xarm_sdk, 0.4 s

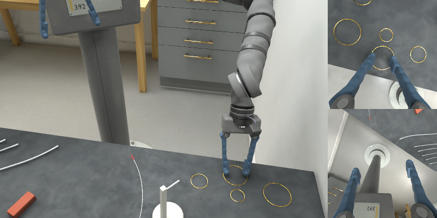R 327 -94 366, 0 0 -100, 20 -98 0, 124. L 666 267 20, 38 -16 -91, -39 -92 0, 39. Camera 1081 -96 712, -70 24 -67, 33 94 0
right.set_servo_cartesian([326.9, -94.1, 365.6, -179.9, 0.0, 11.7])
right.set_gripper_position(850)
left.set_servo_cartesian([666.0, 266.6, 20.0, -179.8, -24.4, -22.9])
left.set_gripper_position(268)

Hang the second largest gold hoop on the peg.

right.set_servo_cartesian([326.9, -93.9, 365.6, -179.9, 0.0, 11.7])
left.set_servo_cartesian([633.9, 283.2, 17.7, -179.7, -24.1, -29.5])
left.set_gripper_position(269)
